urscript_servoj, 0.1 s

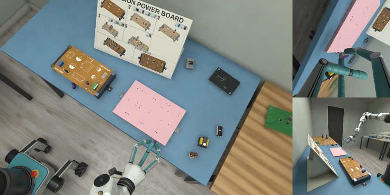R joints 0 106 -44 118 153 24 -51, 488 -566 82, 81 -4 -58, 58 -3 81, 42, tips 0 54 154, 13 7 201, -12 7 201. Torso joints 352. Base. Camera 358 -585 983, 31 14 -94, 49 -87 3
servoj([-0.0031, 1.8502, -0.7656, 2.0587, 2.6637, 0.4222, -0.8931])
rq_move(194)
set_thumb([0.000, 0.054, 0.154])
set_index([0.013, 0.007, 0.201])
set_middle([-0.012, 0.007, 0.201])
set_torso([0.352])
set_base([0.000, 0.000, 0.0000])

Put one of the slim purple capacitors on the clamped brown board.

servoj([0.0015, 1.8580, -0.7686, 2.0627, 2.6611, 0.4190, -0.8840])
rq_move(215)
set_index([0.006, 0.006, 0.199])
set_middle([-0.006, 0.007, 0.199])
set_base([0.000, 0.000, -0.0002])
